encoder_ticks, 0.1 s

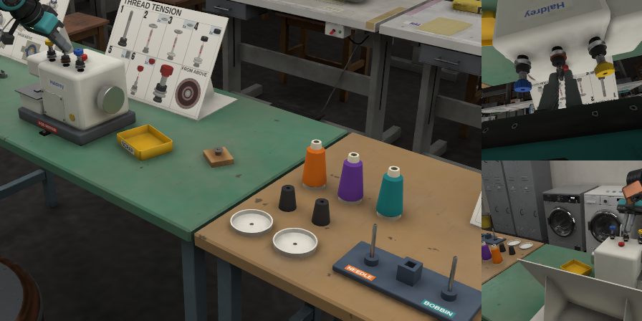R joints 33 -28 119 13 52 -20, 454 -209 245, 60 -18 -78, 29 96 0, 11. Camera -930 -1293 819, 81 34 -47, 39 -92 0
2422,1728,3406,2190,2637,1816,11

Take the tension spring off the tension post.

2422,1732,3372,2186,2667,1823,0
